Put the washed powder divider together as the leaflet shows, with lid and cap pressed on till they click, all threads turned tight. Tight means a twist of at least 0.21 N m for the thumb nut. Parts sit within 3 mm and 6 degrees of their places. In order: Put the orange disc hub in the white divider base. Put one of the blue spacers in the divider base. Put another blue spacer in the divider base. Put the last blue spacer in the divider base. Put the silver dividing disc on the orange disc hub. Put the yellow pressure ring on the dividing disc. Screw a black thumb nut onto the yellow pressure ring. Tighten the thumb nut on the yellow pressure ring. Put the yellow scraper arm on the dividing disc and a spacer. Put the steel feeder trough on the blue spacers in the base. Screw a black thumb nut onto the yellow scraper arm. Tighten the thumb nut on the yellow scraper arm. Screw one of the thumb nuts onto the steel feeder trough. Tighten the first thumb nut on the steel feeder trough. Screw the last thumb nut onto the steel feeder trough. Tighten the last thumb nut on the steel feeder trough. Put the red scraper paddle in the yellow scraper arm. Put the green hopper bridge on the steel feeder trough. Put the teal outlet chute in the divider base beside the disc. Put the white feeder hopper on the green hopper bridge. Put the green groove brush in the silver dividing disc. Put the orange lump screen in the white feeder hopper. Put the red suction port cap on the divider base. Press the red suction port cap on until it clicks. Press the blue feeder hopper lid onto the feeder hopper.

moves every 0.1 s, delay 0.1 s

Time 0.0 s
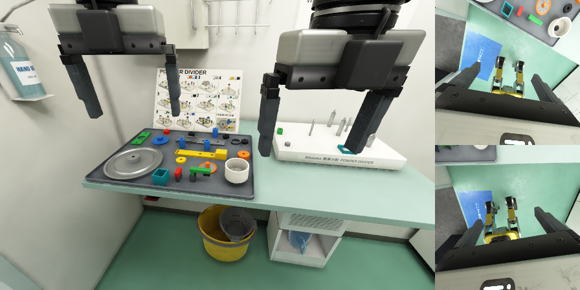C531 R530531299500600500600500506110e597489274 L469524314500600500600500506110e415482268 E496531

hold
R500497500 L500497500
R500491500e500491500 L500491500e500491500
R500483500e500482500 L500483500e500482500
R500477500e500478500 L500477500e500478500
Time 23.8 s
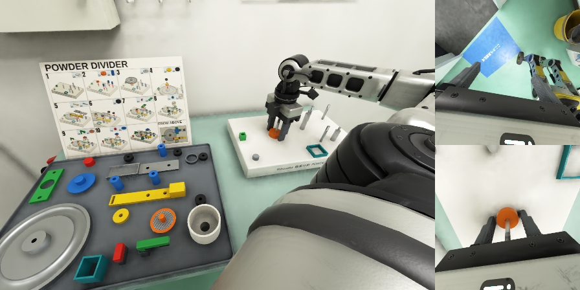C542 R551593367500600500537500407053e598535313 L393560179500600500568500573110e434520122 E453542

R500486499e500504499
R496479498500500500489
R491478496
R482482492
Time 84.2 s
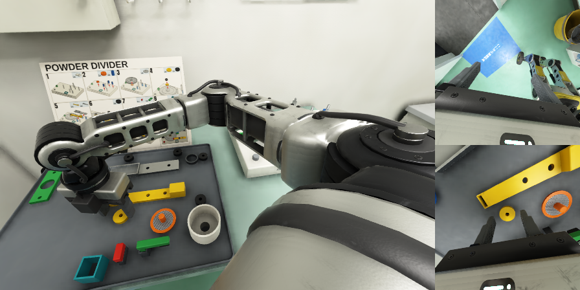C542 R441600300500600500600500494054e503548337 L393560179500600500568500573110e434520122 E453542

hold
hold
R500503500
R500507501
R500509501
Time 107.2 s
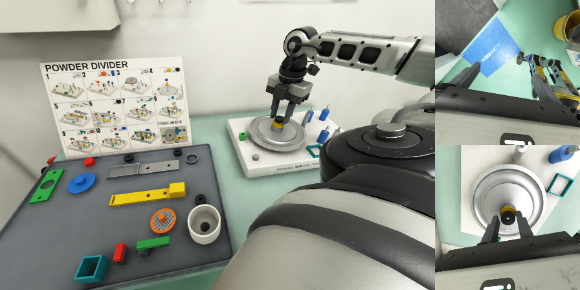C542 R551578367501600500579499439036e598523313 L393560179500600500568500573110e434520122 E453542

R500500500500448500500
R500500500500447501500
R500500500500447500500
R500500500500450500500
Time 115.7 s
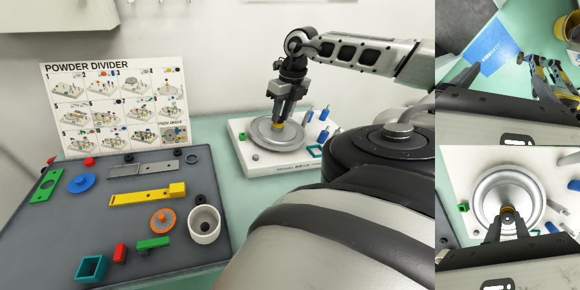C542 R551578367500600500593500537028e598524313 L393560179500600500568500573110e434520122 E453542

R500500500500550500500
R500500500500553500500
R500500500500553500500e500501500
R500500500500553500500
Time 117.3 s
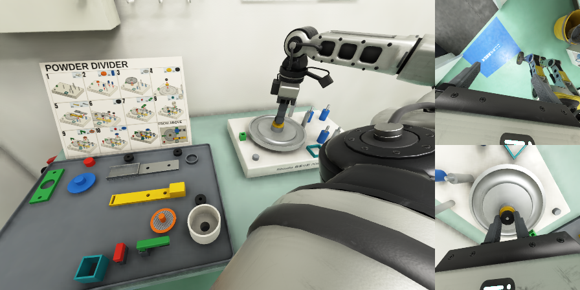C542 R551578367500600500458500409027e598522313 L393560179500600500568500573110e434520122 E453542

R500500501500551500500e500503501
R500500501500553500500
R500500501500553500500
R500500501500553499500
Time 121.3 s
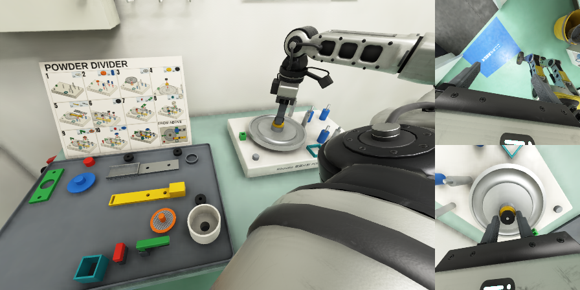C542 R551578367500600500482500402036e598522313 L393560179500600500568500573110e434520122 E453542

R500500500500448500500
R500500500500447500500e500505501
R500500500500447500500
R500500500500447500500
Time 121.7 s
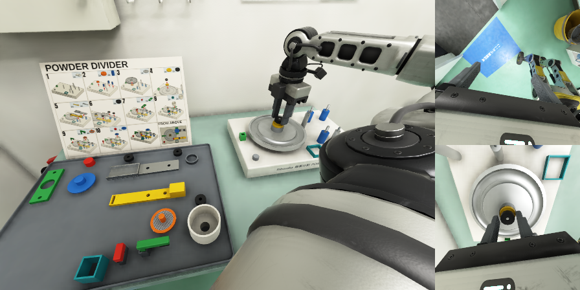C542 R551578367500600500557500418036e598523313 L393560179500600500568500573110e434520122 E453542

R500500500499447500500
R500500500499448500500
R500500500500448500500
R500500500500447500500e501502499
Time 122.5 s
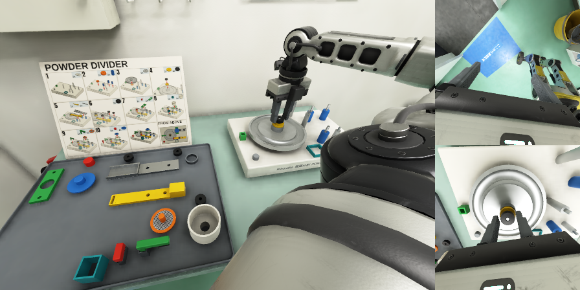C542 R551578367500600500591500541036e598523313 L393560179500600500568500573110e434520122 E453542

R500500500500500500480
hold
hold
hold
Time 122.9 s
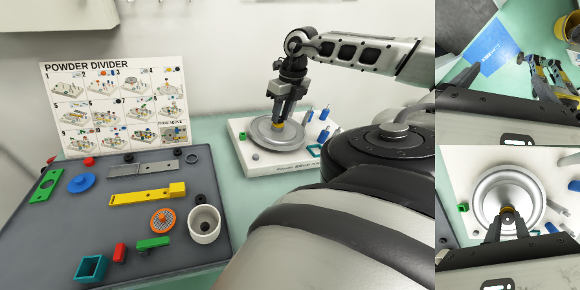C542 R551578367500600500591500542028e598523313 L393560179500600500568500573110e434520122 E453542

R500500500500503500500
R500500500500520500500
R500500500500541500500
R500500500500551500500e500503501
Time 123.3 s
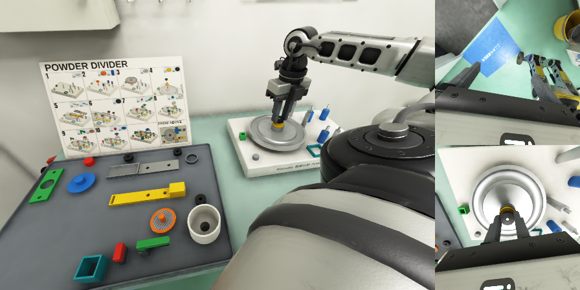C542 R551578367500600500595500530028e598523313 L393560179500600500568500573110e434520122 E453542

R500500500500552500500
R500500500500552500500
R500500500500553500500
R499500500500553500500
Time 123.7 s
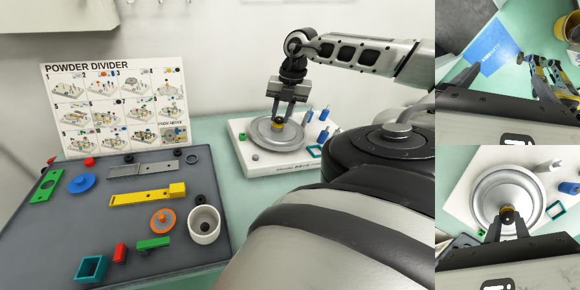C542 R551579367500600500584500446028e598523313 L393560179500600500568500573110e434520122 E453542

R499500500500553500500
R499500500500553499500e500500500
R499500500500553499500
R499500501500553500500
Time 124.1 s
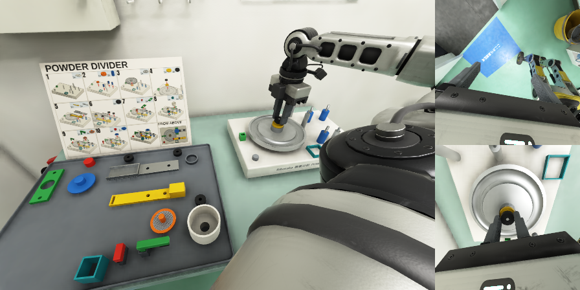C542 R551578367500600500520500402028e598522313 L393560179500600500568500573110e434520122 E453542

R500500501501553500500
R500500501501553500500e500501500
R500500501501553500500
R500500501501553500500
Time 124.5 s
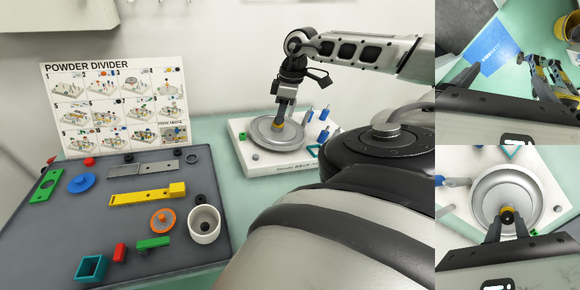C542 R551578367500600499444500417027e598522313 L393560179500600500568500573110e434520122 E453542

R500500501501553500500
R500500501501553499500
R500500501501553499500e500500500
R500500501501553499500
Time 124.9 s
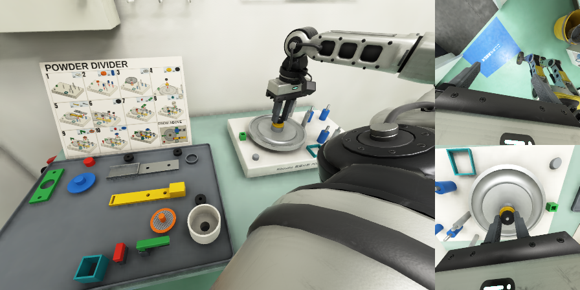C542 R551578367500600499401500483027e598521313 L393560179500600500568500573110e434520122 E453542

R500500501500552499500
R500500501500552499500e500499500
R500500501501553499500
R500500501501553499500
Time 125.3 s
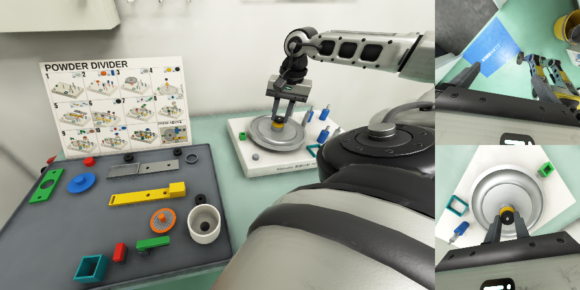C542 R551578367500600499419500558027e598520313 L393560179500600500568500573110e434520122 E453542

R500500501500553499500e500502501
R500500501500553499500
R500500501500553499500
R500500501500553499500
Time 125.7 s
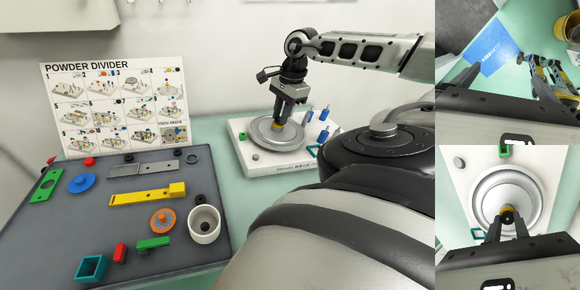C542 R551579367500600500485500599027e598520313 L393560179500600500568500573110e434520122 E453542

R500500501500550499500
R500500501500533500500
R500500501500513500500
hold
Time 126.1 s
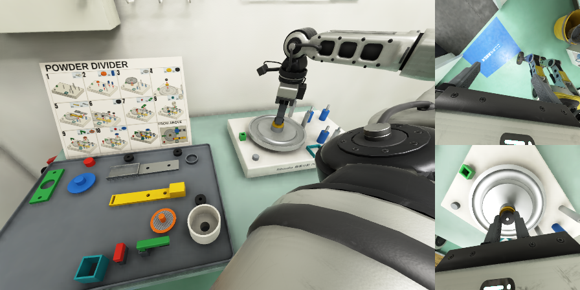C542 R551579367500600500543500590027e597519313 L393560179500600500568500573110e434520122 E453542

hold
R500500501500499500510
R500500501500499500509
hold
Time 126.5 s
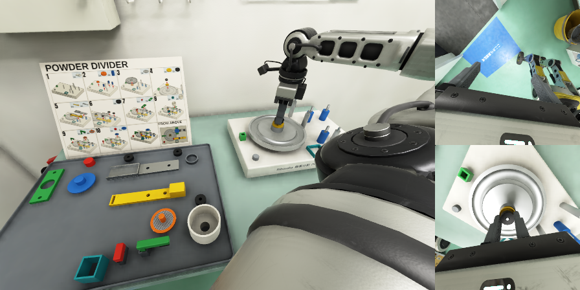C542 R551579367500600500543500590037e597519313 L393560179500600500568500573110e434520122 E453542

hold
R500500499500497500500
R500500499500480500500e501505500
R500500500500460500500
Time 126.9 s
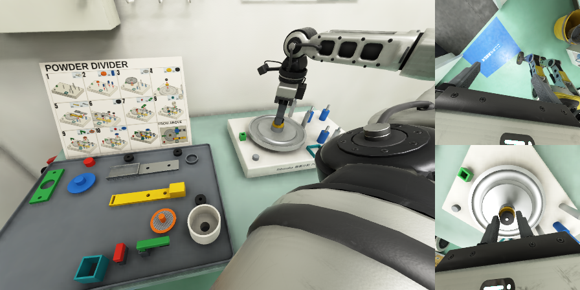C542 R551579367500600500538500592036e598520313 L393560179500600500568500573110e434520122 E453542

R500500500500450500500
R500501500500448500500
R500500500500447500500
R500500500500447500500
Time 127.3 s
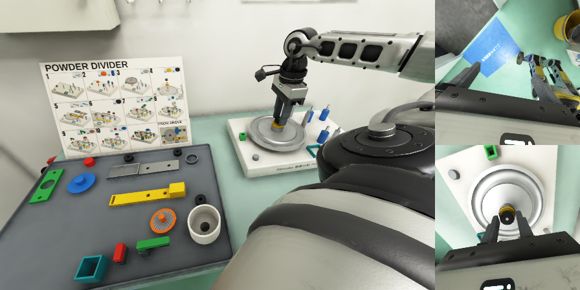C542 R551579367500600500465500594036e598520313 L393560179500600500568500573110e434520122 E453542

R500500500499447500500e500504501
R500500500499447500500
R500500500500447500500
R500500500500448500500
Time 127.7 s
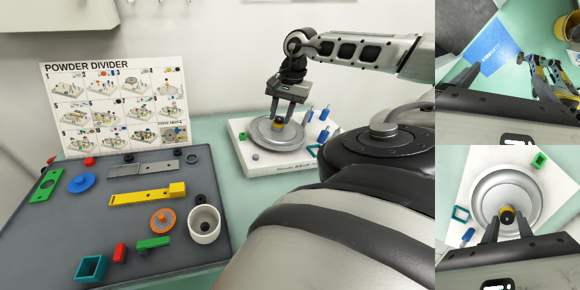C542 R551579367500600499409501540036e598521313 L393560179500600500568500573110e434520122 E453542

R500500500500448500500
R500500500500447500500e501504500
R500500500500447501500
R500500500500447501500
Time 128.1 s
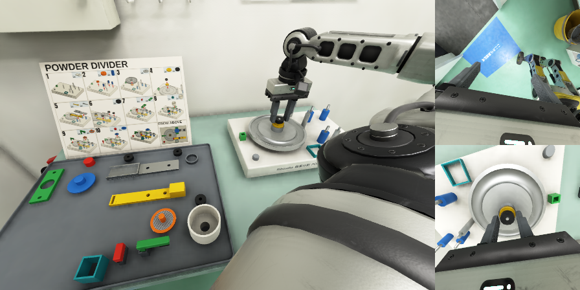C542 R551579367501600500407501463036e598522313 L393560179500600500568500573110e434520122 E453542

R501500500500447500500
R500500500500448500500
R500500500500448500500e500505501
R500500500500447500500
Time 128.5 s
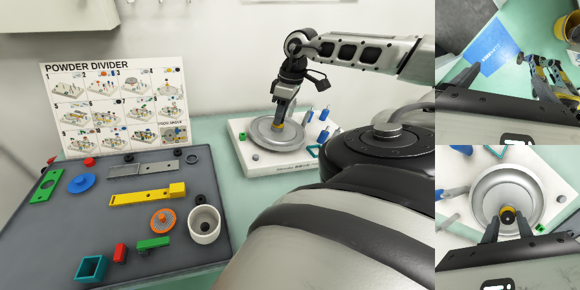C542 R551579367500600500461500408036e598523313 L393560179500600500568500573110e434520122 E453542

R500500500500447500500
R500500500499447500500
R500500500499447500500
R500500500500448500500
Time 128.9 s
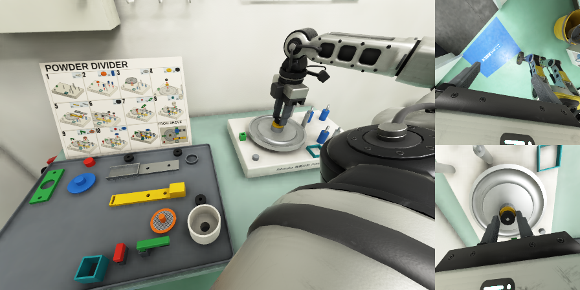C542 R551579367500600500539499408036e598523313 L393560179500600500568500573110e434520122 E453542

R500500500500448500500
R500500500500447500500e500505501
R500500500500447500500
R500500500500447500500
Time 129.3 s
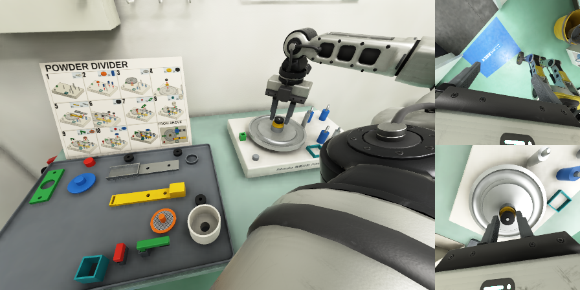C542 R551579367500600500593500464036e598524313 L393560179500600500568500573110e434520122 E453542

R500500500499447500500
R500500500499450500500
R500500500500468500500
R500500500500488500500
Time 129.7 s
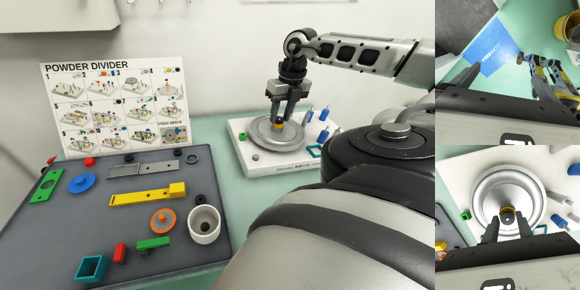C542 R551579367500600500593500536036e598524313 L393560179500600500568500573110e434520122 E453542

hold
R500500500500500500480
hold
hold
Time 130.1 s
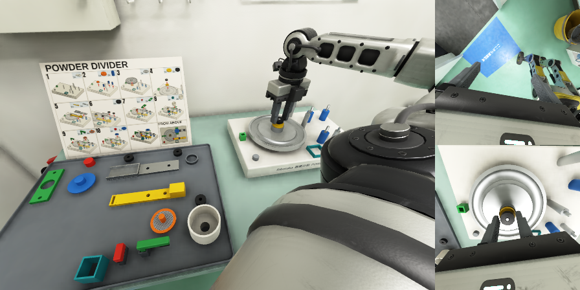C542 R551579367500600500591500541028e598524313 L393560179500600500568500573110e434520122 E453542

hold
R500500500500503500500
R500500500500520500500
R500500500500540500500e501502499
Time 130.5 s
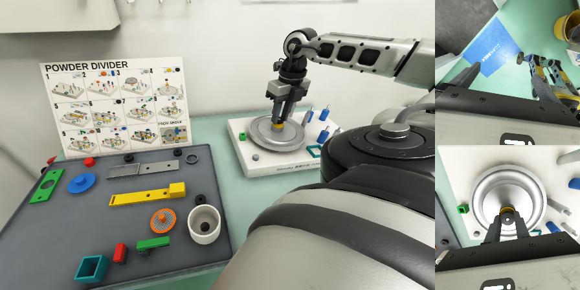C542 R551579367500600500596500529028e598523313 L393560179500600500568500573110e434520122 E453542

R500500500500550500500
R500500500500552500500
R500500500500553500500
R500500500500553500500
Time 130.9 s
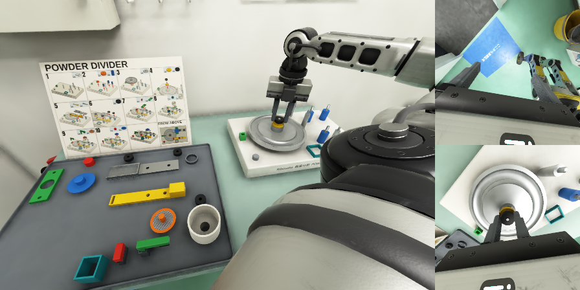C542 R551579367500600499589500454028e598523313 L393560179500600500568500573110e434520122 E453542

R499500500500553499500e500500500
R499500500500553499500
R499500500501552499500
R500500500501552500500e500500500
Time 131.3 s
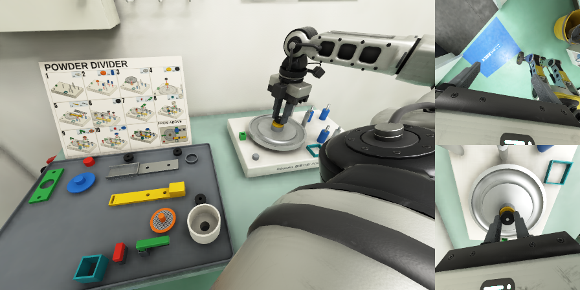C542 R551578367501600500529500404027e598522313 L393559179500600500568500573110e434520122 E453542

R499500501500553500500
R499500501500553500500
R499500501501553500500
R499500501501553500500e500500500
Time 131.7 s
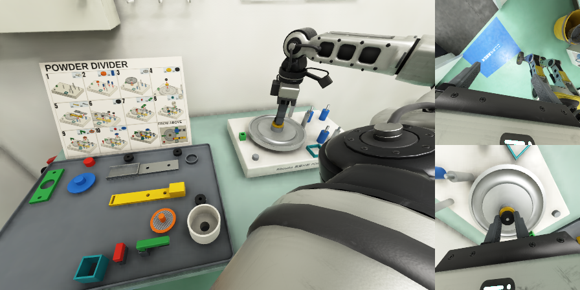C542 R551579367501600499452500412027e598522313 L393560179500600500568500573110e434520122 E453542

R500500501501553500500
R500500501501553500500
R500500501501553500500
R500500501501552499500e500500500
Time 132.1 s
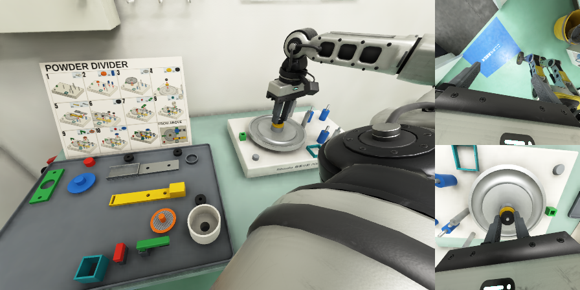C542 R551579367500600499404500473027e598521313 L393560179500600500568500573110e434520122 E453542

R500500501501552499500
R500500501501551499500
R500500501500540500500
R500500500500492500500
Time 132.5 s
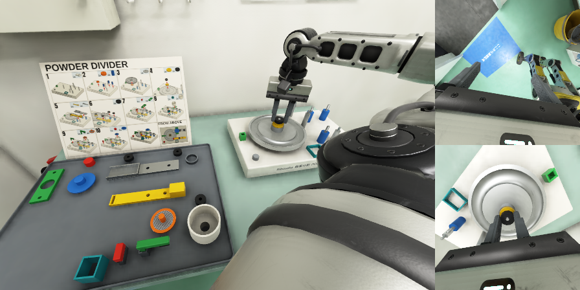C542 R551579367500600500409500540027e598521313 L393560179500600500568500573110e434520122 E453542

hold
hold
hold
hold
R500500500500508500500
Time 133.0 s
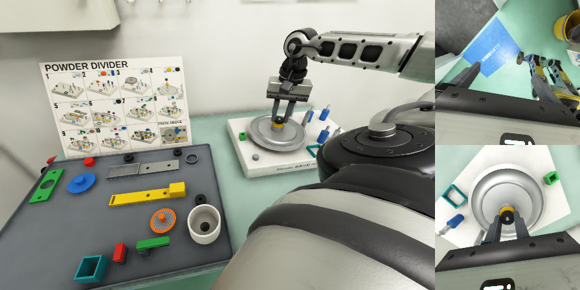C542 R551579367500600500403500524027e598521313 L393560179500600500568500573110e434520122 E453542

R500500500500518500500
R500500500500524500500
R500500500500525500500
R500500500500524500500e500504501
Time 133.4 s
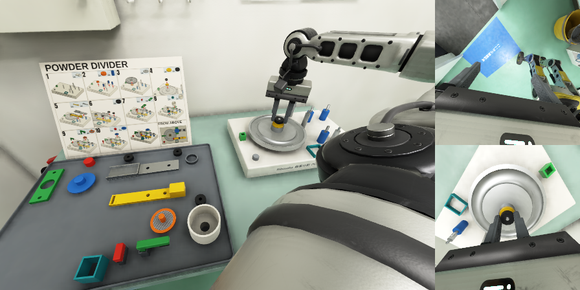C542 R551579367500600500411500546027e598520313 L393560179500600500568500573110e434520122 E453542

R500500500500523500500
R500500500500519500500
R500500500500513500500
R500500500500507500500
